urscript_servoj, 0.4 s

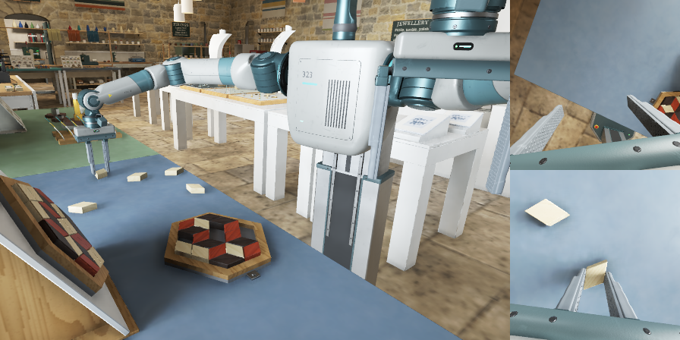R joints 65 88 -81 79 -88 74 -86, 435 -748 28, 0 0 -100, 98 -22 0, 38. L joints 107 63 -83 112 -74 108 -105, 506 379 316, 0 0 -100, 40 -92 0, 128. Torso joints 730. Base. Camera 956 476 458, -71 -62 -33, -66 75 2
servoj([1.1423, 1.5293, -1.4195, 1.3843, -1.5363, 1.2970, -1.5020]) # right
rq_move(180) # right
servoj([1.8752, 1.1068, -1.4505, 1.9486, -1.2896, 1.8786, -1.8346]) # left
rq_move(0) # left
set_torso([0.730])
set_base([0.000, 0.000, 0.0000])

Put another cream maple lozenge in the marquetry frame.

servoj([1.1837, 1.5528, -1.3717, 1.4725, -1.5592, 1.3860, -1.4505]) # right
rq_move(186) # right
set_base([0.000, 0.000, -0.0001])
